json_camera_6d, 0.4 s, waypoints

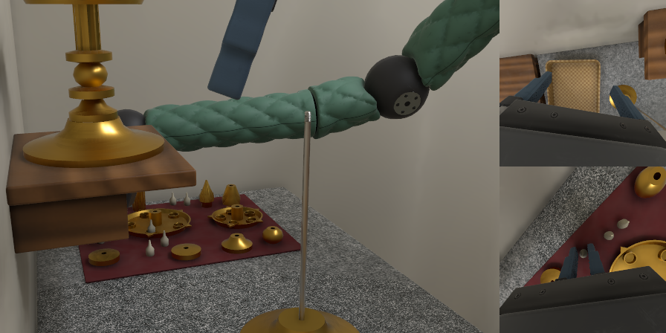R -289 125 1086, -33 88 33, 22 -26 94, 20. L -14 -64 408, -34 93 13, -2 -15 99, 110. Base. Camera 1205, 0 -96 -27
{"right": {"position": [-0.289, 0.125, 1.086], "rotation": [-0.917, -0.385, 0.104, 0.217, -0.263, 0.940], "gripper": 0.020}, "left": {"position": [-0.014, -0.064, 0.408], "rotation": [-0.942, -0.329, -0.066, -0.018, -0.149, 0.989], "gripper": 0.110}, "base": [0.000, 0.000, 0.000]}

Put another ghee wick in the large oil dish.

{"right": {"position": [-0.288, 0.116, 1.085], "rotation": [-0.916, -0.386, 0.104, 0.218, -0.263, 0.940], "gripper": 0.012}, "left": {"position": [-0.014, -0.064, 0.408], "rotation": [-0.942, -0.330, -0.066, -0.018, -0.148, 0.989], "gripper": 0.110}, "base": [0.000, 0.000, 0.000]}
